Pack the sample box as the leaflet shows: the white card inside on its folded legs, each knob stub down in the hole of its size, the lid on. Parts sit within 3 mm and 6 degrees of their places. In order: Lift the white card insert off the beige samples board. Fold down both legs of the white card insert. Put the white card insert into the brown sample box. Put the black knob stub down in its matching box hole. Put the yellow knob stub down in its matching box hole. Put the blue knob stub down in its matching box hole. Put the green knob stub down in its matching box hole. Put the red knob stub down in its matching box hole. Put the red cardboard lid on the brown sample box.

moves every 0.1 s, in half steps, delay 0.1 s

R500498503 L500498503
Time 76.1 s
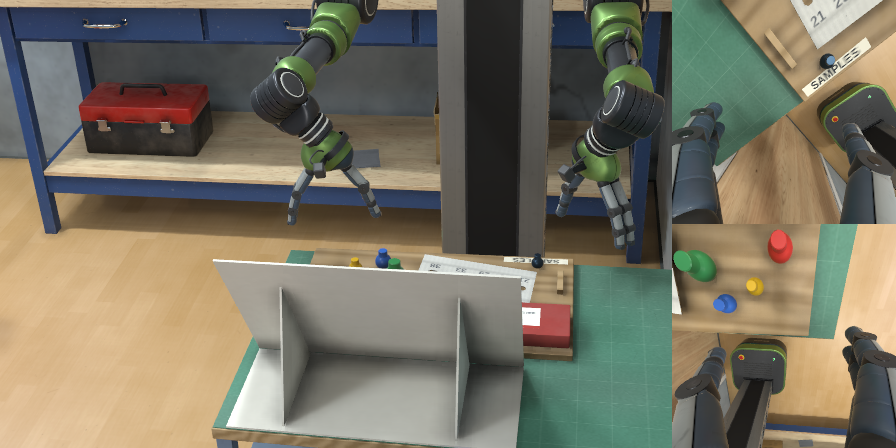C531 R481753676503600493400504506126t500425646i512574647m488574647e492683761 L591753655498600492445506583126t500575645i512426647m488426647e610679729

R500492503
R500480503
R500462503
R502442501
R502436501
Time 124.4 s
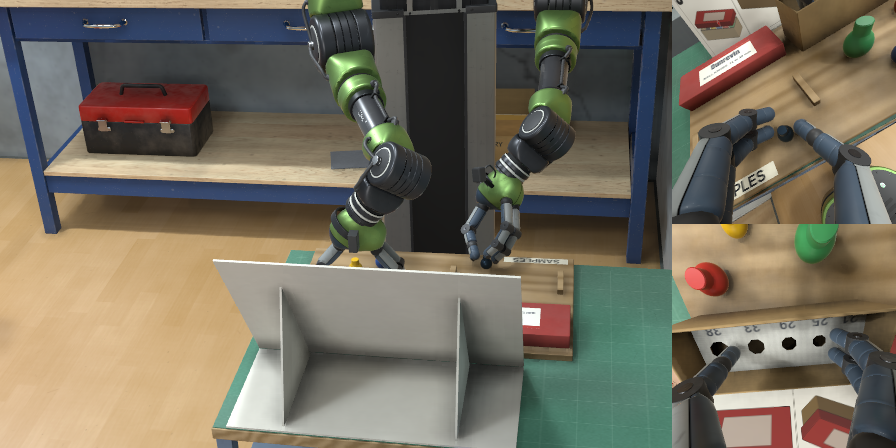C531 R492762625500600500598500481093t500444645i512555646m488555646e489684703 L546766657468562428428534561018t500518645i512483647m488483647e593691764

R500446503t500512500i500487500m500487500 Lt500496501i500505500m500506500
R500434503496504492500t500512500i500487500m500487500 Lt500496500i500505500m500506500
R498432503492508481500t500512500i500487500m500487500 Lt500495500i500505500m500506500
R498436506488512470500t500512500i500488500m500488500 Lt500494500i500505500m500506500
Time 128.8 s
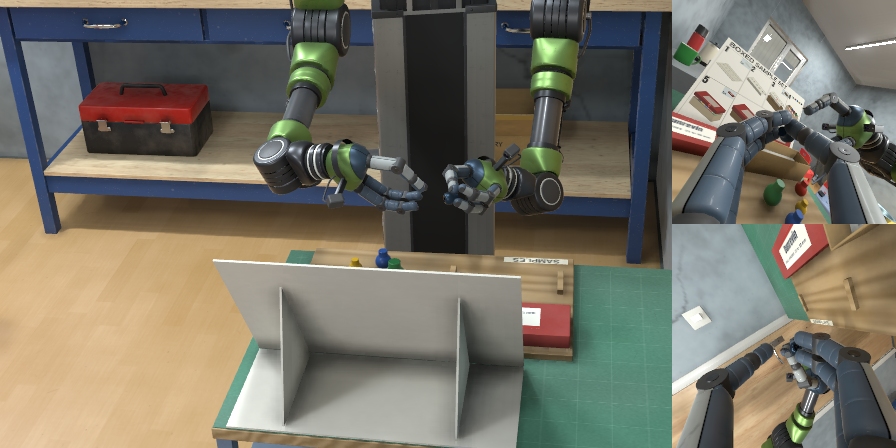C531 R516730648592536483475586545023t500480645i512520647m488520647e478694746 L535735655454471416432449554000t500509645i512499643m488490648e590694746

R511500511522474466500 L490484500491498531500
R511500511519476469500 L492486501493498528500
R510500510518478474500 L493488502494498523500
R507500508513484480500 L496490502495498516500
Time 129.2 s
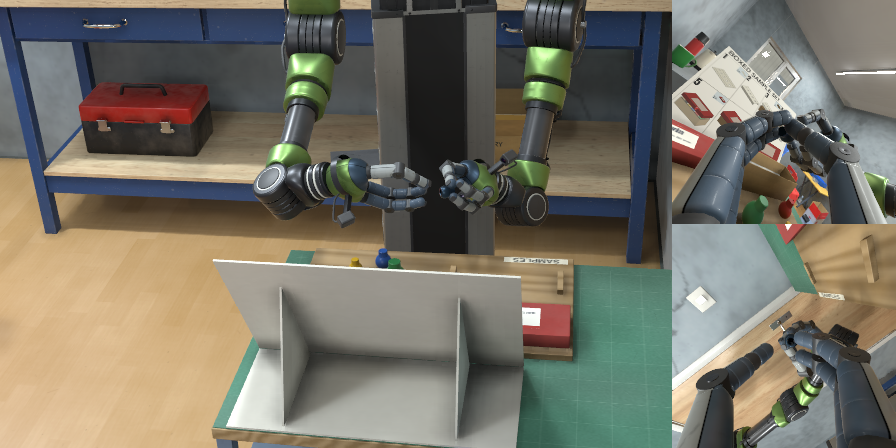C531 R518730651598517501485584552023t500480645i512520647m488520647e476693733 L533732655462460417442440555000t500509645i512499643m488490648e585693735

hold
R503500505504496495500
R503498502501498498500
L500498503
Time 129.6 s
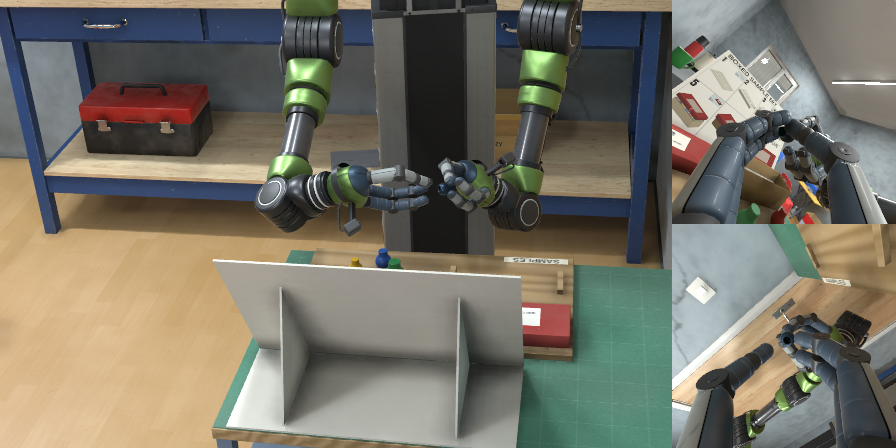C531 R518730651599512506487583555023t500480645i512520647m488520647e475693730 L533732655464457417444439556000t500509645i512499643m488490648e583693732

hold
hold
R508500503499502504500 Lt500492497m500517492
R515500507495504509500
R527500511493506515500
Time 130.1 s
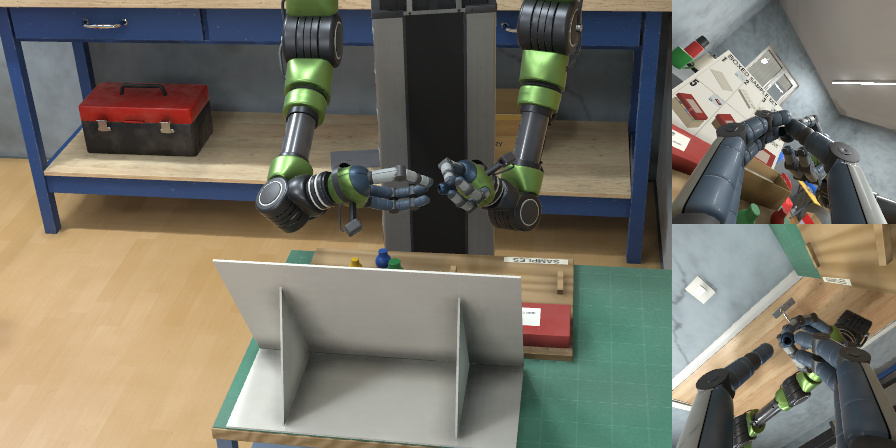C531 R519730651599513505486582555023t500480645i512520647m488520647e476693731 L533732655464457417444439556000t500509645i512499643m488490648e583693732

R534498512492508519500
R534498512494508518500
R528498509493508515500
R518500506
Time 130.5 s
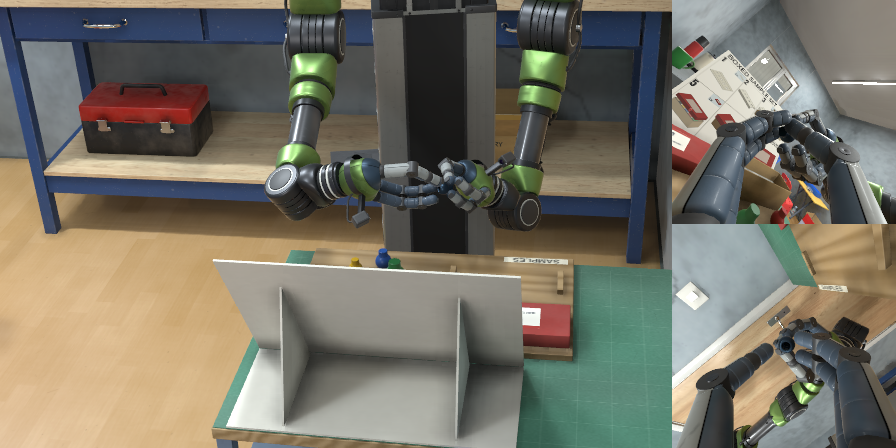C531 R524730652598522502481583553023t500480645i512520647m488520647e477693737 L533732655464457417444439556000t500510645i512499643m488490647e583693732

hold
hold
hold
hold
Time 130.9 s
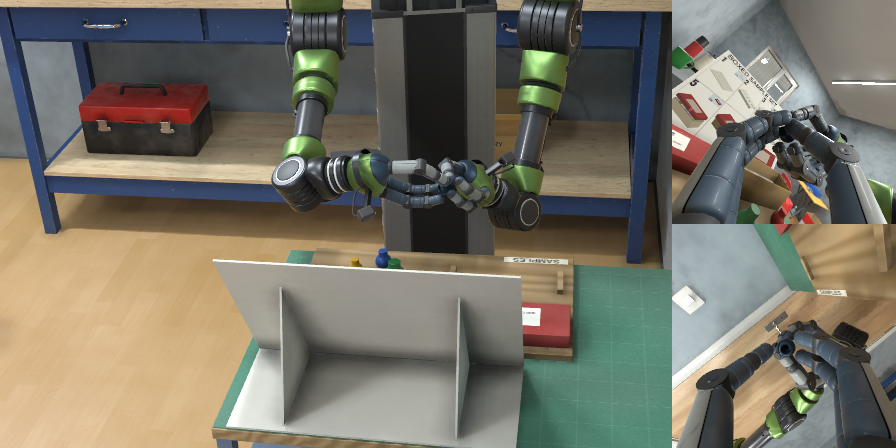C531 R526731653597525499479583551023t500480645i512520647m488520647e478694740 L533732655464457417444439556000t500510645i512499643m488490647e583693732

hold
Rt500505500i500495500m500494500
hold
Rt500505500i500495500
Rt500501500i500499500m500499500
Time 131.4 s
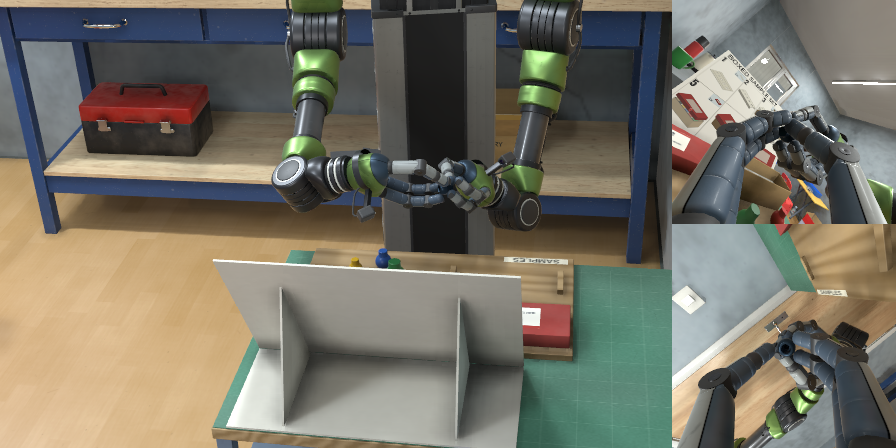C531 R526731653597525499479583551015t500483645i512516647m488515647e478694740 L533732655464457417444439556000t500510645i512499643m488490647e583693732

Rt500503499i500497499m500497499
Rt500506498i500495498m500495498
Rt500508496i500493497m500493497
Rt500507497
Rt500508497i500493498m500493498
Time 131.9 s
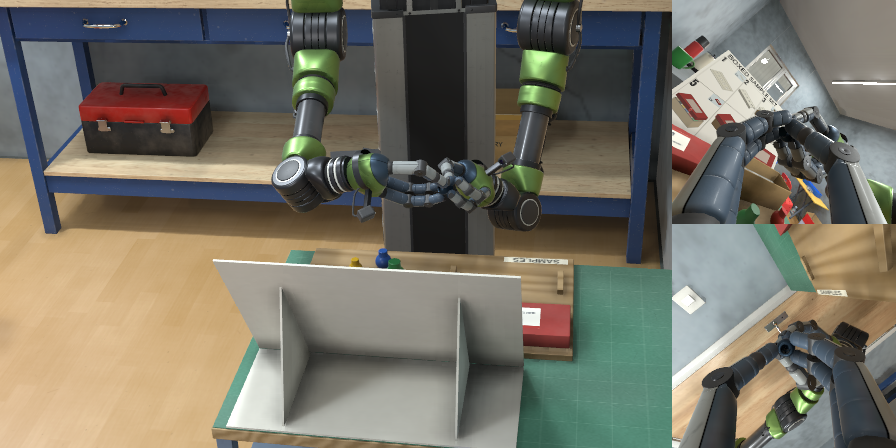C531 R526731653597525499479583551012t500486645i512515646m488514646e478694740 L533732655464457417444439556000t500510645i512499643m488490647e583693732

Rt500507498
hold
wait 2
Lt500496499i500501500m500509497
Lt500499500i500501500m500501500
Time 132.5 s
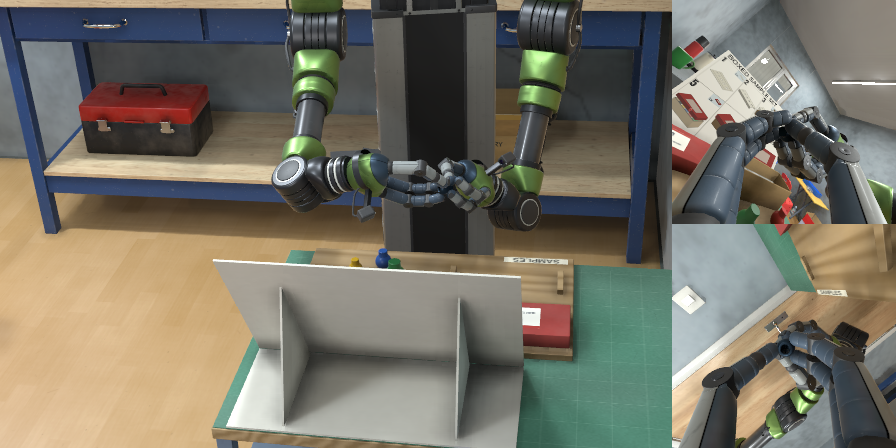C531 R526731653597525499479583551011t500485645i512515647m488513647e478694740 L533732655464457417444439556000t500510645i512499643m488490647e583693732

Lt500501500i500498500m500498500
Lt500503500i500497500m500497500
Lt500504499i500495500m500497499
Lt500509500i500489502m500492499
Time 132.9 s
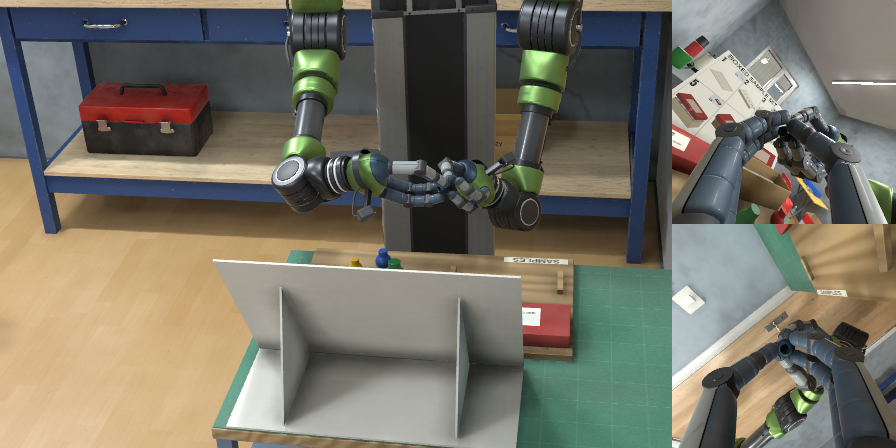C531 R526731653597525499479583551011t500485645i512515647m488513647e478694740 L533732655464457417444439556003t500513645i512497643m488487648e583693732

Lt500512500i500486503m500492499
Li500487502
Lt500503500i500491502
Lt500499500i500495501m500499500
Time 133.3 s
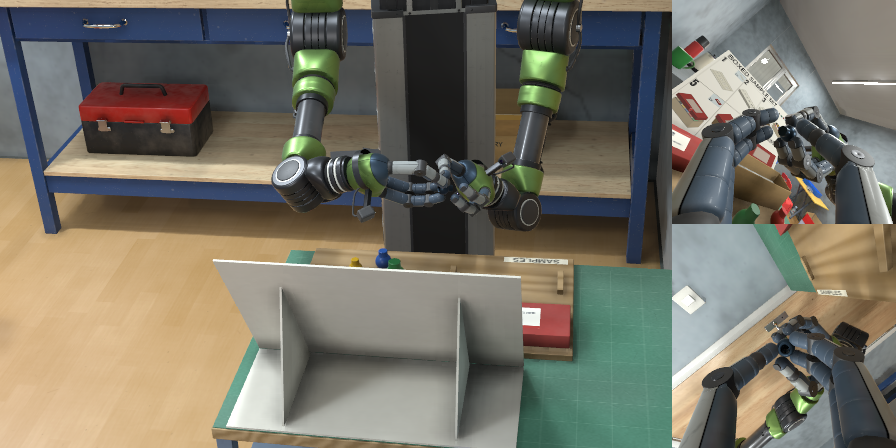C531 R526731653597525499479583551011t500485645i512515647m488513647e478694740 L533732655464457417444439556025t500523645i512483646m488480647e583693732

R496498499498498503500 L503500505501500498500i500497501
R485498496491494508500 L510502510501502496500
R476498489484488513500 L518504516501502488500
R469502481477482520500 L525508523500506480500
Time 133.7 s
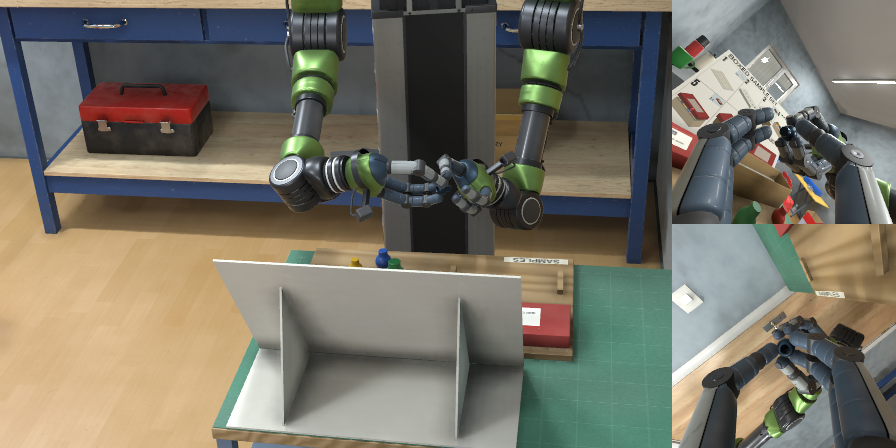C531 R524731652596528500476584549011t500485645i512514647m488513647e477694739 L534732656463458417443440556024t500522645i512481647m488480647e584693733

R470506476473478525500 L519510525501508473500
R477510471471476528500 L502512520500510467500
R482512471469476529500 L483512512500510464500
R486512469468474528500 L471514508500510462500
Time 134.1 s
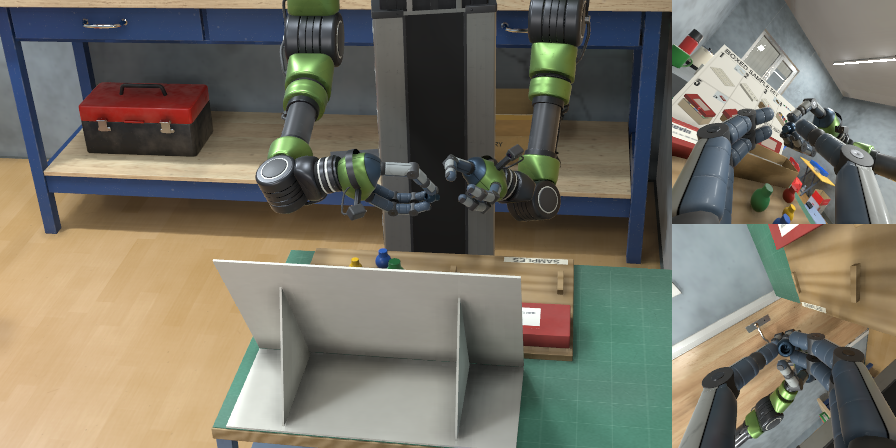C531 R519732648590543506457585530011t500485645i512514647m488513647e475692728 L535734659452466419436450559024t500521645i512481647m488480647e589694744

R488514470468474528500 L463514504500510462500
R489514469468474528500 L461514505501510460500
R491514470468476528500 L459514503501510460500
R491512470468476528500 L461514505501510460500
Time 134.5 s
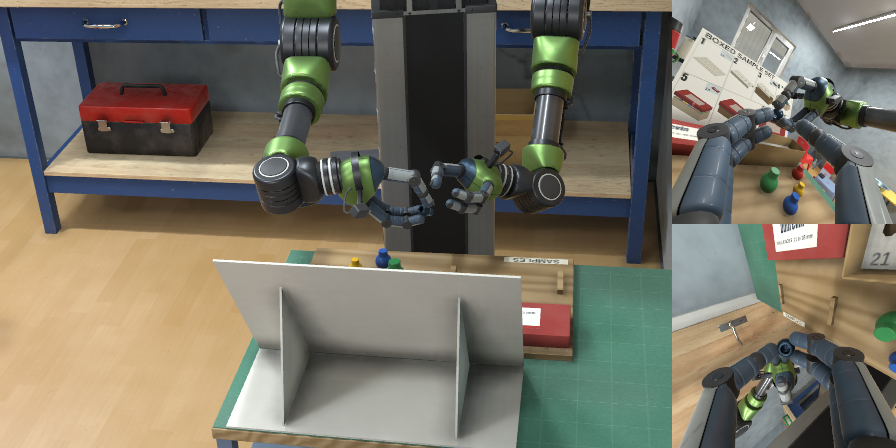C531 R517735642581558510442581507011t500485645i512514647m488513647e474690719 L528737659441478422430465563024t500521645i512481647m488480647e590694750

R489512471468476528500 L461514505501512460500
R489514471468474528500 L459514503501512460500
R489514471468474528500 L459514503501512460500
R489514471468476528500 L459516501500510462500
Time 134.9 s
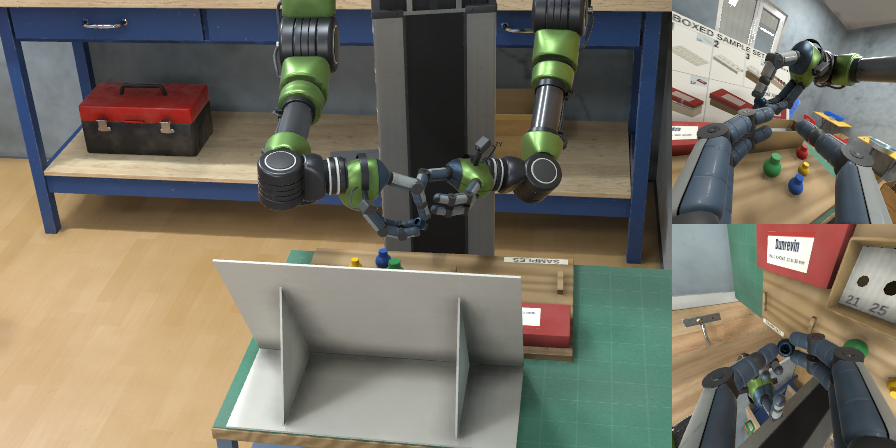C531 R515738638571570509431572487011t500485645i512514647m488513647e474689714 L522739660434491426428479567024t500521645i512481647m488480647e591693752

R489514471468476528500 L459518503500510462500
R491514470468476528500 L456518504503510461500
R491514470469476529500 L456518504503510461500
R491514473471476528500 L458520502501510460500
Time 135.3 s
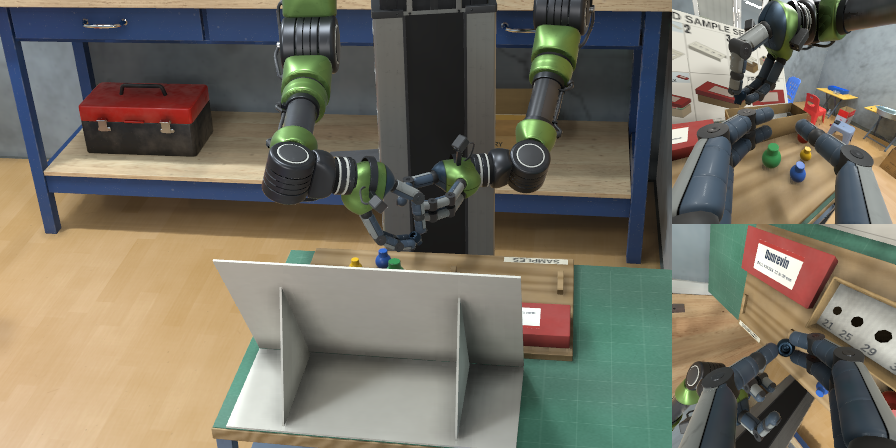C531 R513741632556583503424553463011t500485645i512514647m488513647e475686708 L514743660429508430430496571024t500521645i512481647m488480647e593693754

R491514473468476528500 L458522502500512462500
R491514473468474528500 L456522501500512462500
R490516474468474528500 L455524503501512460500
R490518474468476528500 L453526504501510460500
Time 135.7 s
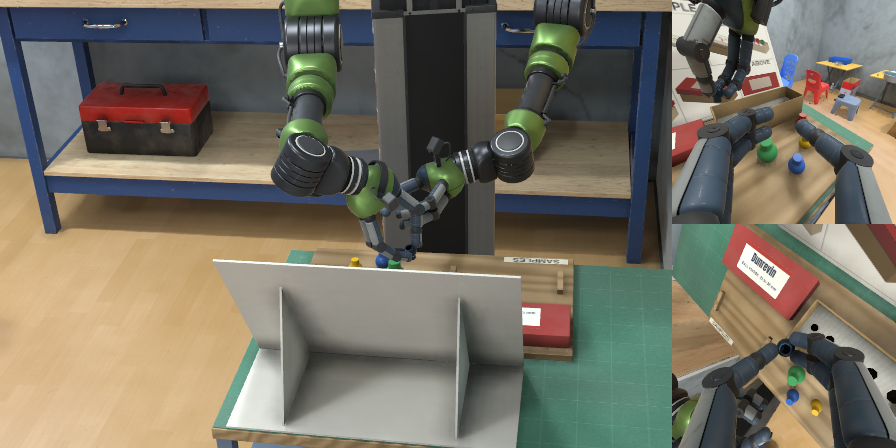C531 R511744628544589496423536446011t500485645i512514647m488513647e476686706 L508747660428522434434509575024t500521645i512481647m488480647e593693753

R492526478469476526500 L453528504501510460500
R496538486469476526500 L453528501501510460500
R499548494474480523500 L453528501503510461500
R500552500482486516500 L453528501503510461500
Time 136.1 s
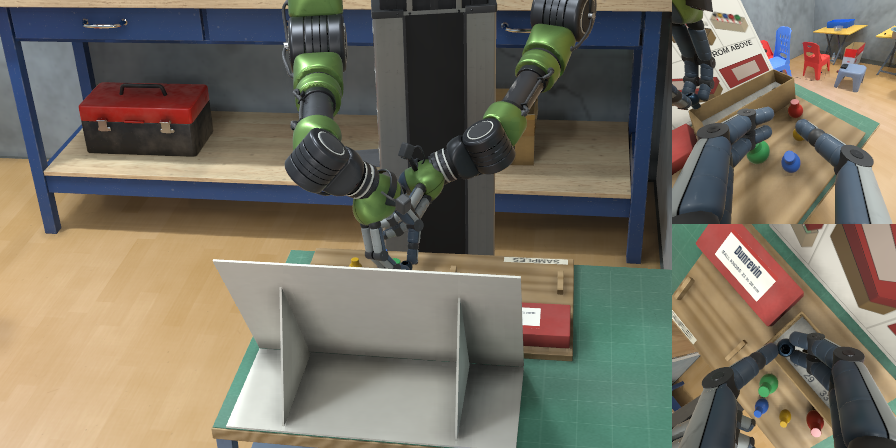C531 R510749624532594485428514432011t500485645i512514647m488513647e478685705 L500753661431538438443523578024t500521645i512481647m488480647e592694749

R502548501490492510500 L458526502502510466500
R500544503 L465522503501508470500
R500532503 L476516504500506480500
hold
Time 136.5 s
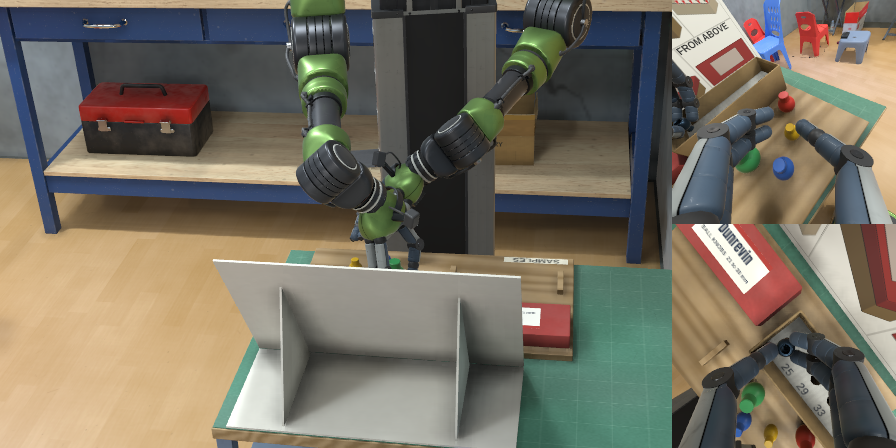C531 R510757623527594481431505428011t500485645i512514647m488513647e480685706 L493757661437551442452533581024t500521645i512481647m488480647e588694743

hold
hold
hold
R502502501499502502500 L497506498
